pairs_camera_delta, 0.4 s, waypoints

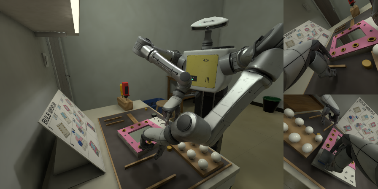R 162 159 691, 5 96 29, -83 20 -52, 26, tips 14 21 134, 16 78 135, 7 49 68, -11 47 60. L 34 232 524, -17 89 43, 80 37 -46, 27, tips 14 -21 134, 16 -81 135, 7 -47 81, -11 -43 71. Base. Camera 426, -5 -95 -29

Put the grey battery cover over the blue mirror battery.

R: position x=+0 y=+7 z=+4 grip=-15 thumb thumb_x=+1 thumb_y=+18 thumb_z=-4 index index_x=+2 index_y=-17 index_z=-4 middle middle_x=+0 middle_y=+0 middle_z=+0 ring ring_x=+0 ring_y=-1 ring_z=+0 | L: position x=+0 y=+0 z=+0 thumb thumb_x=+0 thumb_y=+0 thumb_z=+0 index index_x=+0 index_y=-1 index_z=+0 middle middle_x=-1 middle_y=+0 middle_z=+0 ring ring_x=+0 ring_y=+0 ring_z=+1 | base forward=+0 left=+0 turn_left=+0.0
